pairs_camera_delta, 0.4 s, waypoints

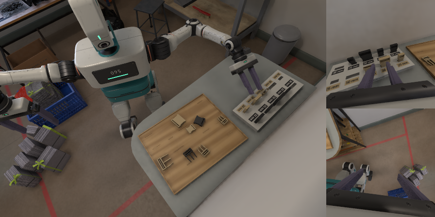R -520 74 719, 11 49 87, -97 25 -2, 128. L 470 -96 872, 46 88 6, -87 47 -14, 41. Base. Camera 833, -11 -49 -87

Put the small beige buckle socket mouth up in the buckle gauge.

R: position x=+0 y=+0 z=+0 | L: position x=-85 y=+41 z=-18 rotation rx=+17.9 ry=+4.4 rz=+18.7 grip=-1 | base forward=+0 left=+0 turn_left=+0.0
